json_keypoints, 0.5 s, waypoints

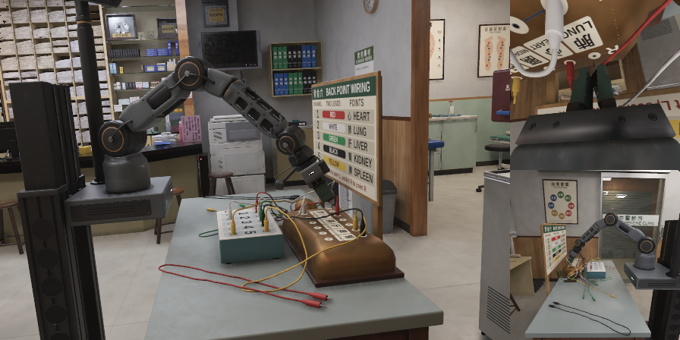R 648 -218 122, 49 -10 -87, 19 98 0, 11. Base. Camera 323 -1284 390, 11 98 -16, 99 -12 -6
{"arm": {"points": [589.4, -206.0, 226.6, 644.7, -232.7, 122.3, 650.6, -202.7, 122.3]}, "base": [0.0, 0.0, 0.000]}

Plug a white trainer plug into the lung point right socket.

{"arm": {"points": [589.2, -205.4, 210.9, 645.5, -226.8, 106.6, 649.3, -207.2, 106.6]}}
